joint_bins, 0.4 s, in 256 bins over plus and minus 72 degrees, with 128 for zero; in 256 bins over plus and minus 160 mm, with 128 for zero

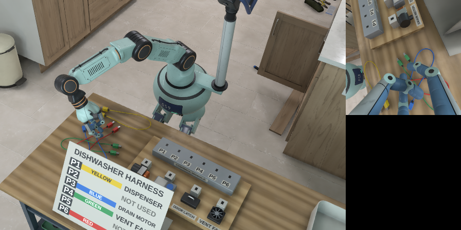R joints 19 39 50 31 97 33, 565 -67 135, -10 52 -85, 58 -66 -47, 27, tips 0 29 102, 16 9 147, -15 9 147. Torso joints 152. Base. Camera 1393 563 1333, -64 -25 -72, -45 89 9

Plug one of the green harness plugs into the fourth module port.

127 145 121 133 130 157 46 128 128 128 128 128 128 128 128 128 128 128 128 128
